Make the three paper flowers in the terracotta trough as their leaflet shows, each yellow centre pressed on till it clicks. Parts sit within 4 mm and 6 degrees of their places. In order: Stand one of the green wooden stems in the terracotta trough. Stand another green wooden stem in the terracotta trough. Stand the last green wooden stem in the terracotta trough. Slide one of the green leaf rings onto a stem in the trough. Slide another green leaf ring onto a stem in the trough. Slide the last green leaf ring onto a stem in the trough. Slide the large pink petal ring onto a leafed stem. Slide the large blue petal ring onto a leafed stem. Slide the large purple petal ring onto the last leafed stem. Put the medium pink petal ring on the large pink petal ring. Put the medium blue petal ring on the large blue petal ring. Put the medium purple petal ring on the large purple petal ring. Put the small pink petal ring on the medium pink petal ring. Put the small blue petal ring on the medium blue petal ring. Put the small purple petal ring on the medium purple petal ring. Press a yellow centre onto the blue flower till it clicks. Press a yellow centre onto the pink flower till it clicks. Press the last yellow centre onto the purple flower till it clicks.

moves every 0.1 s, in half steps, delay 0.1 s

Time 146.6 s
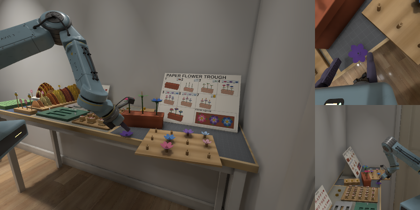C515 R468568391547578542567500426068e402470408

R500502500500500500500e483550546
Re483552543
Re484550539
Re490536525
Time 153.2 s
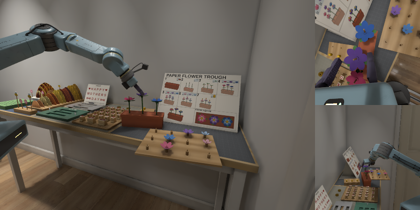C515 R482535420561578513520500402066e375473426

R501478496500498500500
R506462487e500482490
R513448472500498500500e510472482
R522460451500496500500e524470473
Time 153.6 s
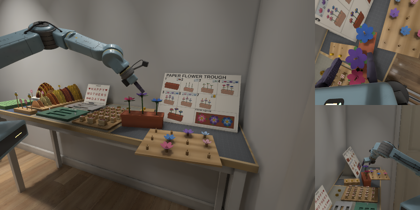C515 R483529418561578513521500402066e375469424

R531488425e545480467
R537522414502496501500e559496466
R537542414500496500500e565508468
R535552417500496500500e567518472
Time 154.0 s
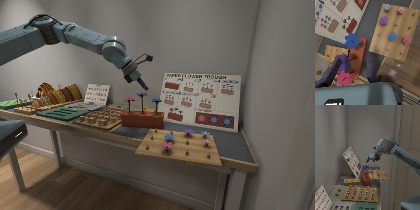C515 R490529402561578516524500403066e387467417

R533558419500496500500
R535562420500496500500
R533560419500496500500
R533560419500496500500
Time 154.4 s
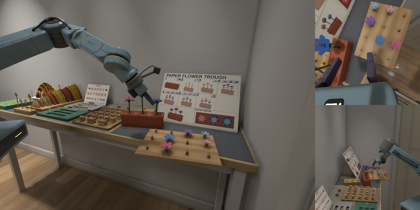C515 R497541384560578517527500404066e402473409

R532558423e567540459
R532558423500496500500e566546458
R532558423500496500500
R529552430
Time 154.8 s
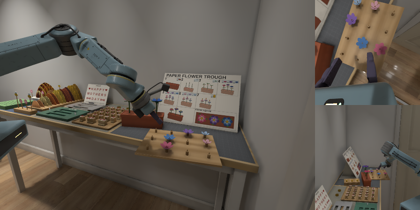C515 R504554367560578519530500405066e416482400

R522540448500498500500
R514526467
R508512481500498500500
R504504493
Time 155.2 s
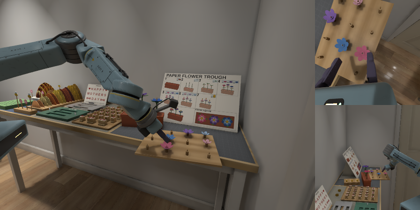C515 R509562357560578520531500405066e423486393

hold
hold
R500500500
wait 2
R506514502500500500490
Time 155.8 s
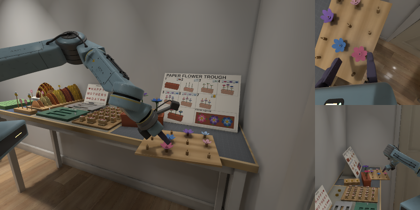C515 R509562357560578520532500405066e423486393

R515526504500502500500
R513532503
R506528502
R502520504
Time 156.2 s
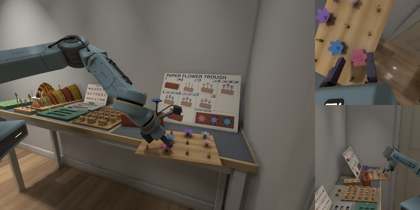C515 R511567357560578520531500405056e425491393

R501510506
hold
R499500502
hold
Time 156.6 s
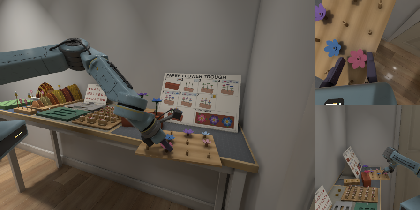C515 R511569358560578519531500405056e425492393

hold
hold
R500500500500500500490
hold
hold
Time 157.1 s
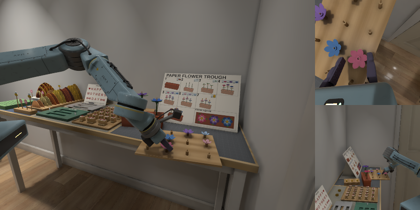C515 R511569358560578519531500405056e425492393

hold
hold
hold
hold
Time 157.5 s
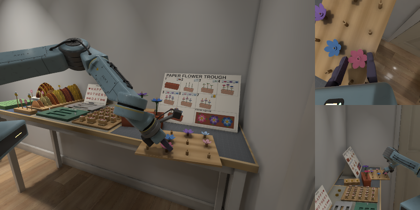C515 R511569358560578519531500405046e425492393

hold
R500490500
R497476503
R486464517e482476516
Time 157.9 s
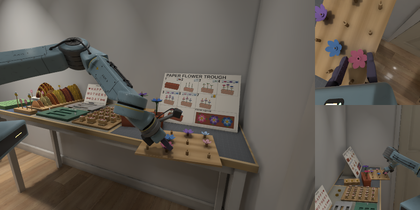C515 R511567358560578519531500405046e424490393

R470458533500498500500e467466530
R453456554500496500500e450456545
R441456568e437454554
R435456576500498500500e427454557
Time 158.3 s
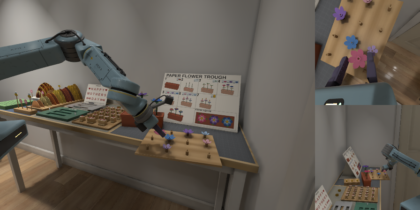C515 R502557369560578521533500405046e414482402

R434456577500498500500e420450553
R433456575500498500500e419454548
R433458575e418460544
R434456577500496500500e411458538
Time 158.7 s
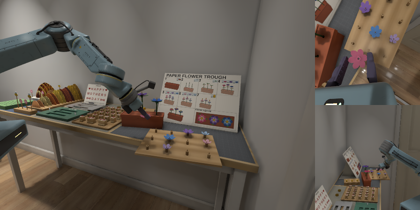C515 R487548385559577522534500406046e396471413

R434456577e411460533
R434456577499498502500e407462527
R432458579499498502500e406464523
R431464578500498500500e407470519
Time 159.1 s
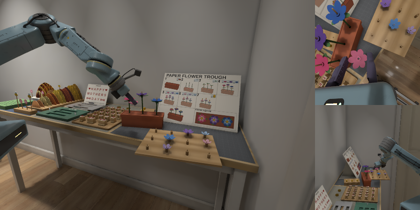C515 R472538402558578523536500407046e376463420

R432470576500498500500e409476516
R440480570500498500500
R450486560500498500500
R465494539500498500500
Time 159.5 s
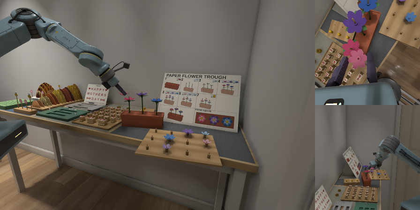C515 R459534417558578524537500407046e359459423

R481498520
R494500508
hold
hold
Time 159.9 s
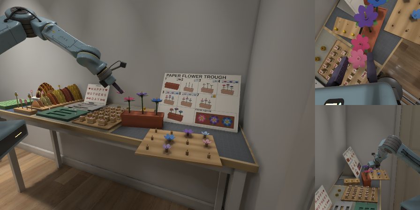C515 R457533420558578524538500408046e356458423

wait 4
R519506505
R537510512
R544512513
R535510511e529524509
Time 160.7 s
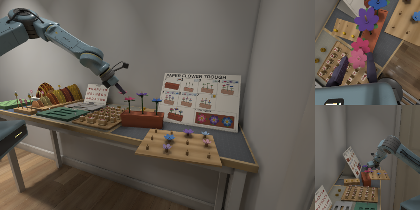C515 R462535422558578524538500408046e361461424

R522506508
R512504505
R506504502
R503510500
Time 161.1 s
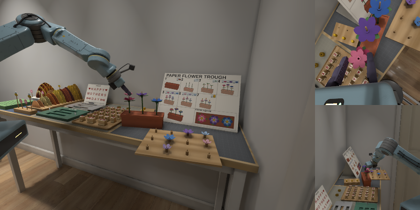C515 R466536423558578524538500408046e364464425

R500514500500502500500
R498516499
R499516502
R500514500
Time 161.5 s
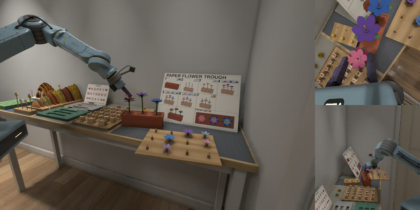C515 R466539423558578524537500407046e365466426

R500508500
hold
hold
R500500500500500500508
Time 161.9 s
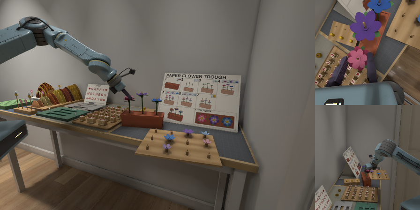C515 R466541423558578524537500407046e365466426

hold
hold
hold
R500498500
R500486497
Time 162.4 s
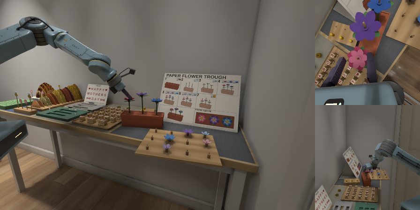C515 R466541423558578524537500407054e365466426

R504474493
R514466473499500504500
R527466455498502506500
R539472431498504506500e546482473
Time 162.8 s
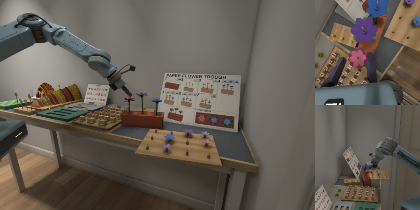C515 R468535419557579523537500407054e368461422

R546482419498502506500e558490470
R556494414498502506500e571496468
R557506418498502506500e576506467
R561524426496502507500
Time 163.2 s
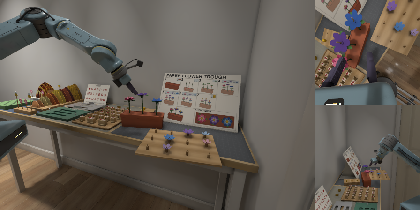C515 R479532402554582521535501406054e382460415

R563540433496504507500
R564552441498504506500
R563562451499502507500
R562566456498502506500
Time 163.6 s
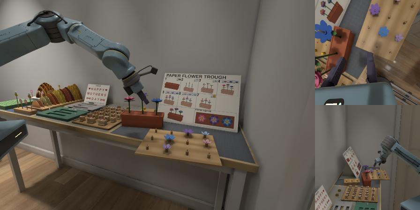C515 R492541388550585518533500406054e401469408

R561566457498502506500
R559564460499502504500e568566471
R559564460499502504500
R548552470499502504500
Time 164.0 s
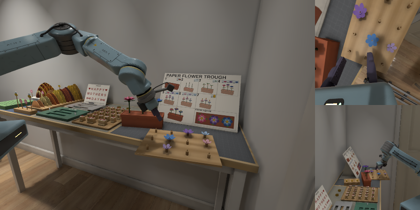C515 R506556379546587516531500405054e416483401

R535536477499502504500
R520520488
R509510495
hold
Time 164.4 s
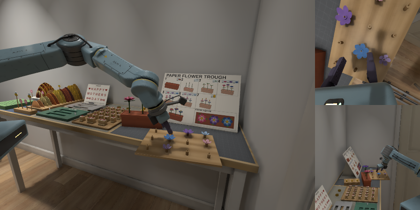C515 R513563375544589514530501405054e421488397

hold
R500500500
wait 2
R507514501500500500503
R513528500498502499503
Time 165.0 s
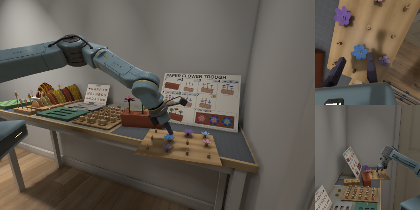C515 R513563374544589514530500405054e422489397

R511534499
R506530499
R503520503
R498510506
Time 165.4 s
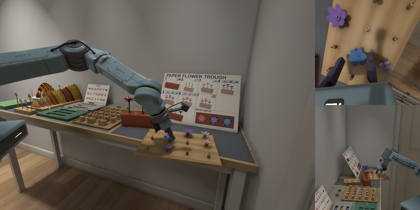C515 R515570374545589513529500404057e423494396

hold
R499500502
hold
hold
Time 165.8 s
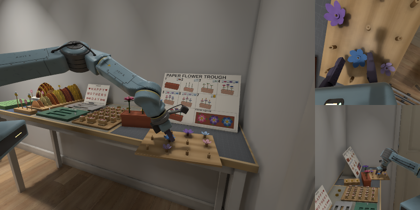C515 R515570375545589513530500404057e423494397

hold
R500500500500500500489
hold
hold
hold
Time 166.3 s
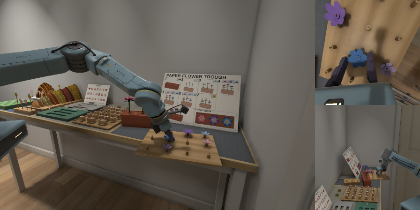C515 R515570375545589513530500404047e423494397

hold
hold
R500488500
R499474502
R494462511500504500500
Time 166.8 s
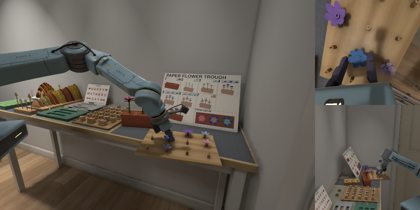C515 R515569375545588513530500404046e422492397

R487454523500506500500
R477444538500508500500
R467438550500512500500
R463434560500512500500e443464547
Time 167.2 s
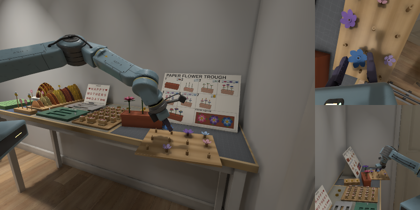C515 R511558381545588511524500403046e415484403

R463434560500512500500e443468544
R462434559500512500500e444468540
R462434559500510500500e444468534
R460438561500510500500e443470531
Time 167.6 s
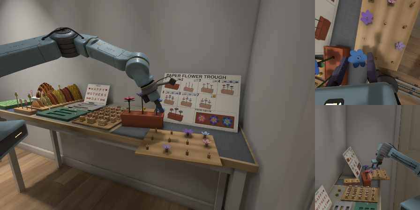C515 R503543394546588507516500401046e402477412

R460442561500510500500e445476530
R462452559500510500500e450486529
R467466553500510500500
R477482538499508502500
